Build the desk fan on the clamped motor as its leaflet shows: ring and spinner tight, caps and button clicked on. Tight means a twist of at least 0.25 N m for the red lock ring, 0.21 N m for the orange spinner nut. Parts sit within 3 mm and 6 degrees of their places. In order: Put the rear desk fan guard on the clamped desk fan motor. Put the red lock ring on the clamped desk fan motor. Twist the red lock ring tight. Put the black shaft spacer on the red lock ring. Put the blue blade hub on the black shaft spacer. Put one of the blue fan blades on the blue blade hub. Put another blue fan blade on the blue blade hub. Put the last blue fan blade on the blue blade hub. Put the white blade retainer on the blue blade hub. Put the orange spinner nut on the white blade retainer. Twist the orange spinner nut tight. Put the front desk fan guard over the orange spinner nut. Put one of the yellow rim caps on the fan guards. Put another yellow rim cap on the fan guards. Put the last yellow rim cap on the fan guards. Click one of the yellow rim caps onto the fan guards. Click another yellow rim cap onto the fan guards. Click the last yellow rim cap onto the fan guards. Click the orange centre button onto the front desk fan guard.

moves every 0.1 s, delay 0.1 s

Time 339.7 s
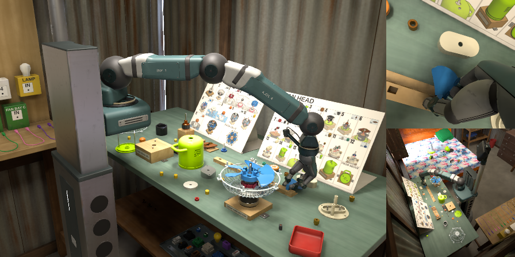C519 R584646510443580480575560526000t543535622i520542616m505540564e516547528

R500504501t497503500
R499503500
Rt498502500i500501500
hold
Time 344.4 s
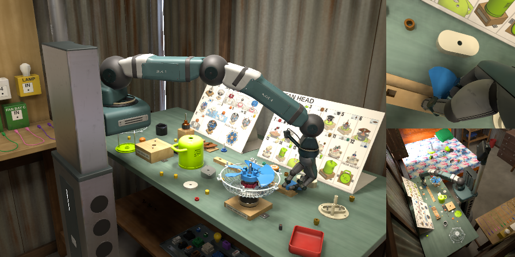C519 R584647510442580482576560524000t543534623i520542616m505540564e516548528

R500497500
R500494500
R500493500
R500492500
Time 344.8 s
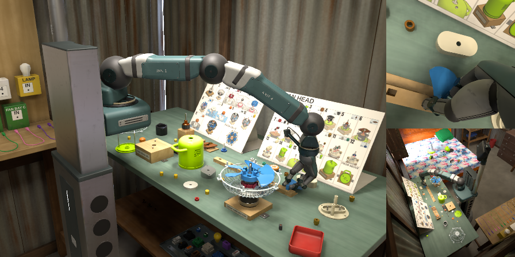C519 R584645510442580482576560524000t543534623i520542617m505540564e516546528

R500490500
R500488500
R500485500
R500483500
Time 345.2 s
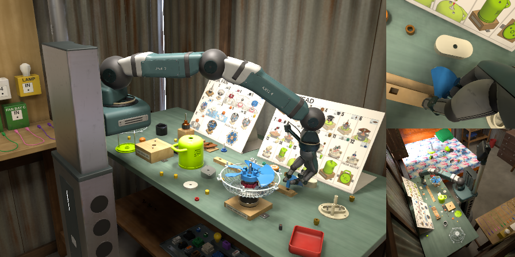C519 R584640510442580482576560524000t543535623i520542617m505540564e515542528

R500486500
R500492500
R500497500
hold
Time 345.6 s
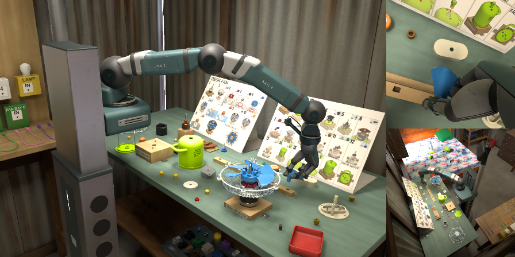C519 R584636510442580482576560524000t543535623i520542616m505540564e515539528

hold
hold
R499496499500504500500
R497489497500511500500
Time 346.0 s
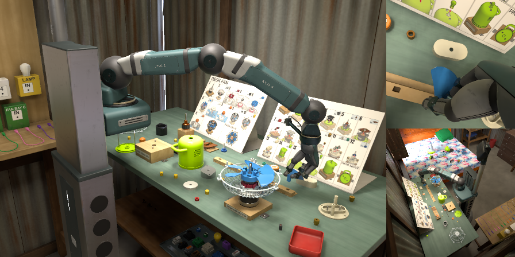C519 R584635510442580484577560522000t543535623i520542617m505540564e515539528

R494477492500523500500
R489466488500536500500
R481459482500545500500
R474457477500551500500
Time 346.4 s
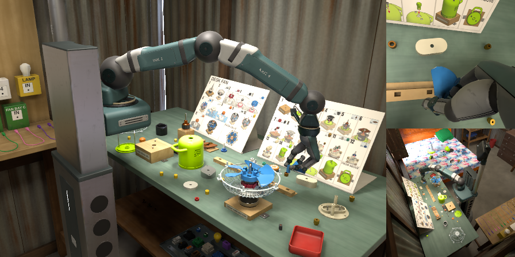C519 R579622506442580513578560482000t543535623i520542617m505540564e510524524

R466462474500554500500
R460468472500555500500
R455476472501555501500
R452483474501555501500
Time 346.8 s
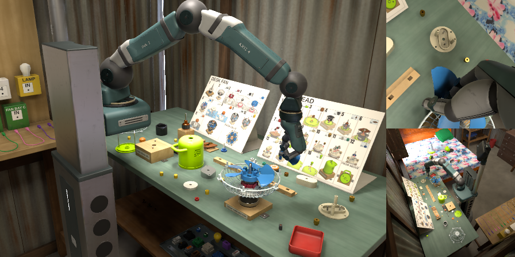C519 R563608496471580552540560430000t543535623i520542617m505540564e495502519

R450491477500554501500
R450498480500552500500
R455505485500548500500
R463511489501541501500
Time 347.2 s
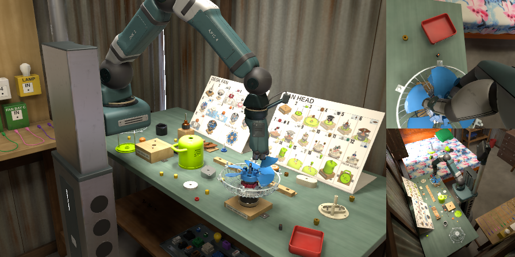C519 R544606487517580558479560423000t543535623i520542616m505540564e481490517

R475514494501531501500
R485514497500522501500
R493510499500513500500
R497506500500506500500
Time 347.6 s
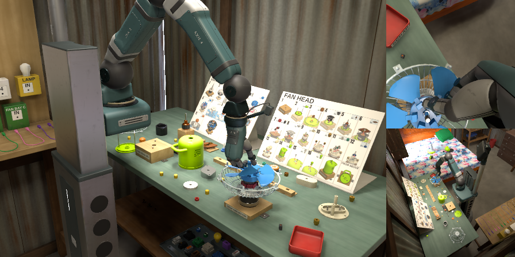C519 R537612485536580548453560435000t543535623i520542616m505540564e478489516

hold
hold
hold
R501503501500499500500
R502506503
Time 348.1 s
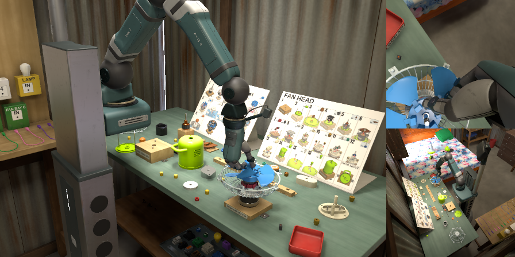C519 R537613485536580548452560436000t543535623i520542616m505540564e479489516

R502509503500498500500
R502510503
R501507502500499500500
R500504501
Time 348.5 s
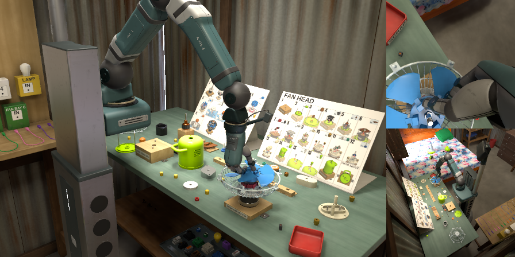C519 R537616487535580549454560435000t543535623i520542616m505540564e481491515

R500503501
R500502501
R500502500
hold
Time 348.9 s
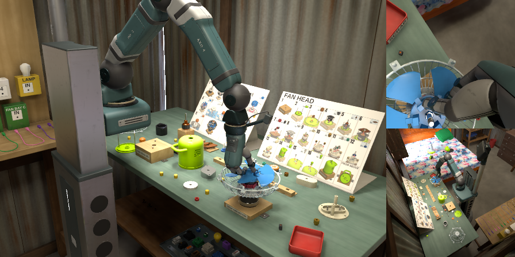C519 R537617487535580549454560435000t543535623i520542616m505540564e481491515

hold
hold
R500501501
R501501501
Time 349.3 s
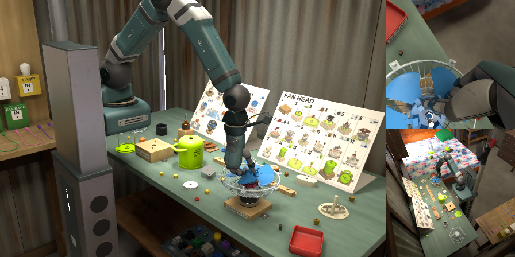C519 R537618487535580549454560435000t543535623i520542616m505540564e481492515

R501501501500499500500
R501501501
hold
hold
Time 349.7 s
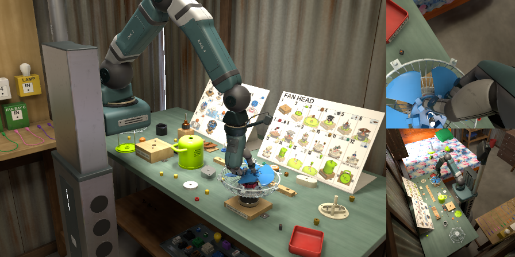C519 R538618487535580549454560434000t543535623i520542616m505540564e482492515

hold
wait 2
Rt502498500i500499500
Rt502499499i500499500
Rt502499499i500500499
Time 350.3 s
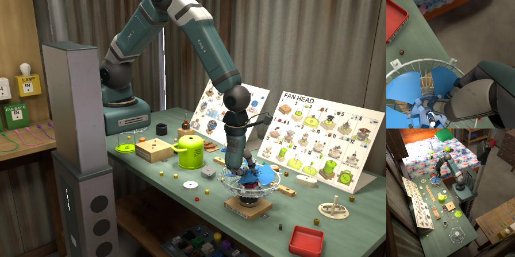C519 R538618487535580549454560435000t544534623i520541617m505540564e482492515

Rt502499499i500501500
Rt502499499i500501500
Rt503500500
Rt501501500
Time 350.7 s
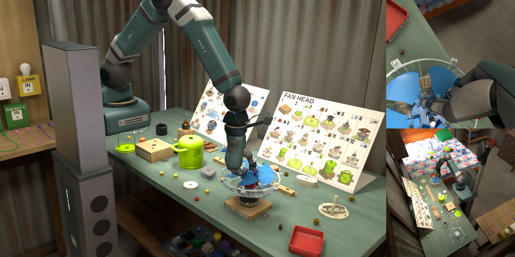C519 R538618487535580549454560435000t548533622i520542616m505540564e482492515

Rt500502500
Rt500502500
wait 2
Rt505501498
Rt505502498
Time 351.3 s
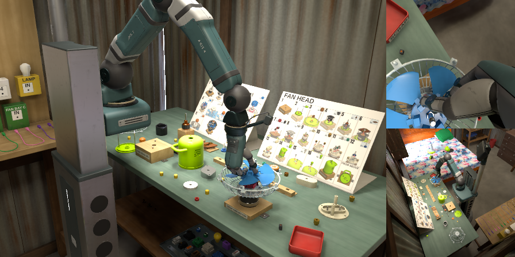C519 R538618487535580549454560435000t548535622i520542616m505540564e482492515

Rt503501498
hold
Rt499500500
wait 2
R499500500
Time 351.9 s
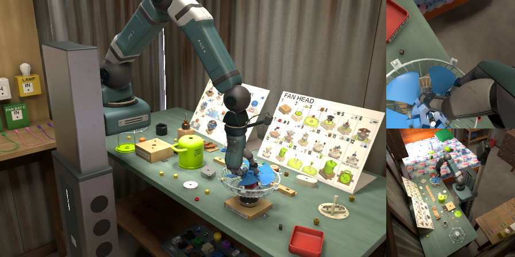C519 R538618487535580549454560435000t551536620i520542616m505540564e482492515

R499499501
R499495501
R500492500
R505493498
R510496497
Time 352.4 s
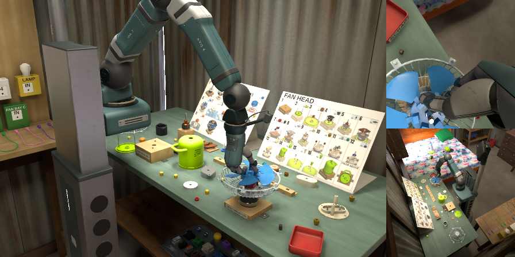C519 R538616487535580549454560435000t551536620i520542616m505540564e481491516

R508501498
R505505499500499500500
R502507500
R501505500
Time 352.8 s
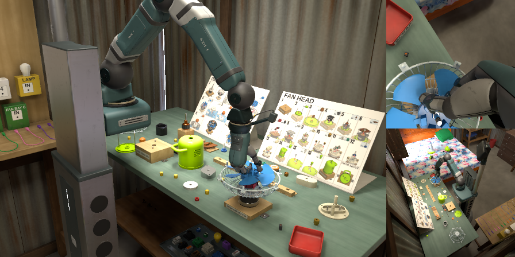C519 R541617487534580550455560434000t551536620i520542616m505540564e483493515

R500503500
hold
hold
hold
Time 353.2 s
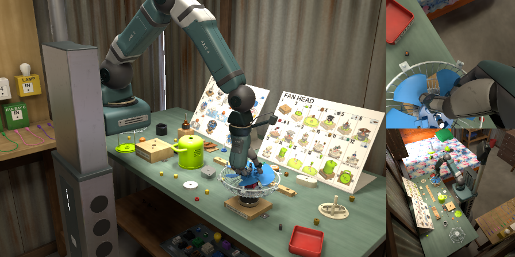C519 R541618487534580550455560434000t551536620i520542616m505540564e483493515

hold
R500498500t473487505i502536510m500501534
R500495500t466471504i501554508m499542560
R499491500t471473502i501559505m498543553
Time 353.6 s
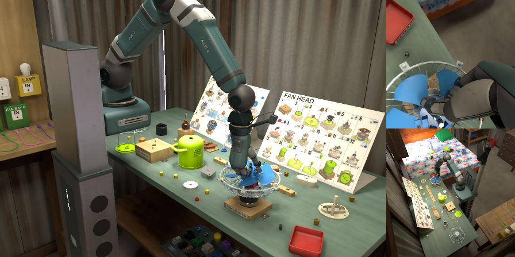C519 R541616486535580549455560434008t530524625i521553620m505542599e482492515

R499489500t485483499i499556500m499539525
R501485500m500519505
R501483501i500523496
R501485501i501502500
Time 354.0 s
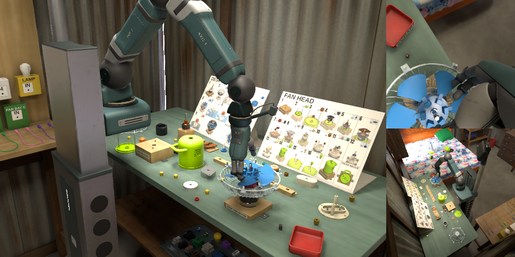C519 R541609487534580549455560434074t516508624i520608621m504585625e479489517

R500490500i501483504
R500496500i501479504
Ri501483503
hold
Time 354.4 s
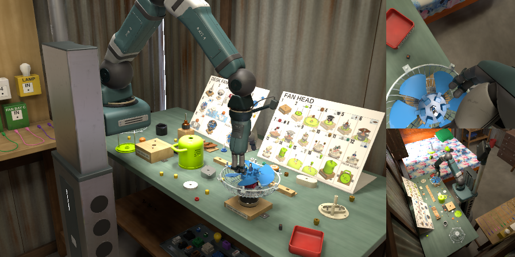C519 R541607487534580549455560434066t515507624i521589625m504586625e478488518

hold
Ri500499500
B495500497
B485500490
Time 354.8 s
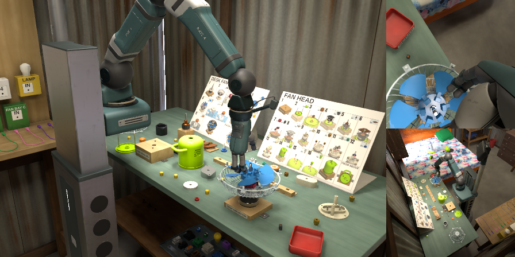C519 R540607486534580549455560434064t515507624i521586625m504586625e478488517

B473500483
R498499498 B463501478
R499499498 B455501473
B447501468
